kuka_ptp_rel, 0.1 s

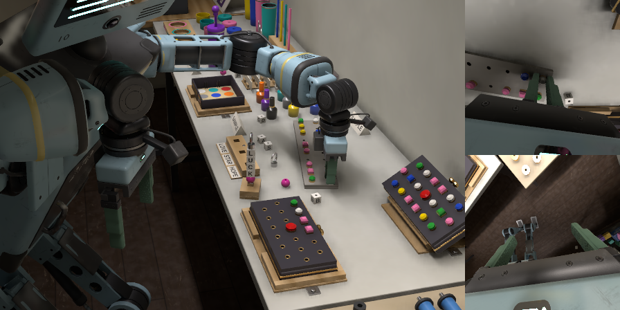R joints 24 118 34 131 -53 89 -129, 332 -314 260, 0 0 -100, 0 -100 0, 110. L joints 111 40 -84 84 83 -89 56, 588 259 25, 0 0 -100, 23 -97 0, 14. Torso joints 355. Base. Camera 670 -1060 827, -21 84 -50, 97 24 0

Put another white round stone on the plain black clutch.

L: PTP_REL {A1 0.40, A2 0.06, A3 0.23, A4 0.17, A5 0.25, A6 -0.54, A7 0.07}
L: GRIP(0.4)
